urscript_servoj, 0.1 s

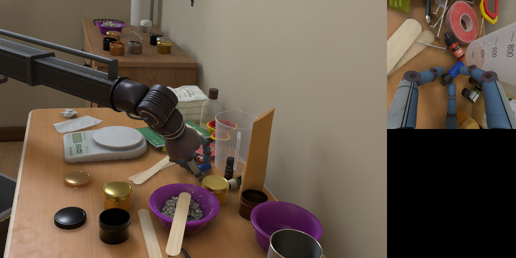R joints 4 247 247 36 -81 -17, 1030 76 701, 20 57 -80, 95 8 30, 36, tips 0 -25 146, 23 13 147, -23 14 146. Torso joints 417. Camera 1404 -757 1203, -39 83 -40, 88 47 10
servoj([0.0679, 0.247, 0.247, 0.6270, -1.4094, -0.2966])
rq_move(190)
set_thumb([0.000, -0.025, 0.146])
set_index([0.023, 0.013, 0.147])
set_middle([-0.023, 0.014, 0.146])
set_torso([0.417])

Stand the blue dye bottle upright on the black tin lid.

servoj([0.0671, 0.248, 0.248, 0.6211, -1.4069, -0.2983])
rq_move(203)
set_thumb([0.000, -0.022, 0.147])
set_index([0.018, 0.010, 0.147])
set_middle([-0.020, 0.011, 0.146])
